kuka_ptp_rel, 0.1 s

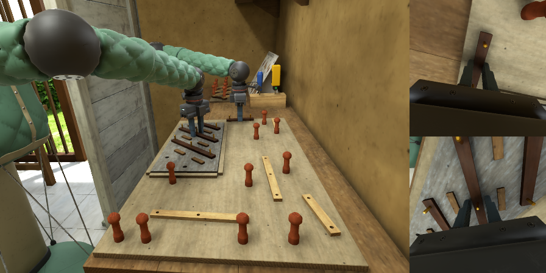R joints 96 -1 -107 85 -83 73 119, 704 286 43, 0 0 -100, 56 83 0, 30. L joints 89 59 -98 85 89 -80 36, 849 506 32, 0 0 -100, 16 -99 0, 19. Torso joints 599. Camera 969 -577 387, -24 89 -37, 97 24 -7

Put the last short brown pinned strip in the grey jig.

R: PTP_REL {A1 0.55, A2 0.43, A3 0.43, A4 0.08, A5 0.53, A6 0.55, A7 -0.20}
L: PTP_REL {A1 0.52, A2 0.12, A3 0.42, A4 0.80, A5 0.13, A6 -0.91, A7 0.14}
L: GRIP(0.0)
